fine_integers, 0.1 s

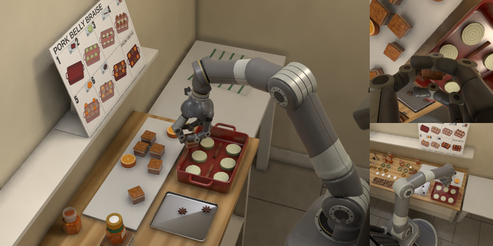R 645 -25 126, 10 15 -98, -52 -84 -18, 41, tips 0 -30 175, 30 -21 141, 0 34 182, -30 -21 141. Base. Camera -219 1076 1376, 48 -59 -65, -78 -62 -1
64547,-2473,12565,-28541,8148,-857,4062,0,-3023,17455,3034,-2113,14084,0,3369,18191,-3034,-2113,14084,0,0,0

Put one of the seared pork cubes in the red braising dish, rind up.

61185,-2270,12520,-29224,4750,-499,2593,0,-2621,17352,3034,-2131,14121,0,2761,18053,-3034,-2132,14121,9,-2,-1
